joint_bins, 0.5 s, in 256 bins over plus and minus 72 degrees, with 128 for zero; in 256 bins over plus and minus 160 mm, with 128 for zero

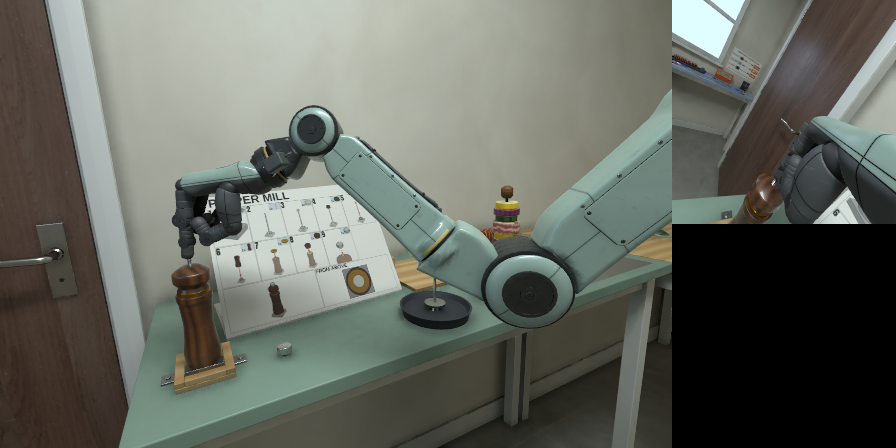R joints -5 36 98 12 -74 -3, 808 130 206, 36 20 -91, 90 19 39, 0, tips 28 53 96, 23 58 149, 8 53 90, -13 49 80. Torso joints 589. Base. Camera 404 488 325, 40 -90 -19, -92 -39 -6

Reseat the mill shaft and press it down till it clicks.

128 127 127 128 131 127 0 128 128 128 128 128 128 128 128 128 128 128 128 128 128 128 128
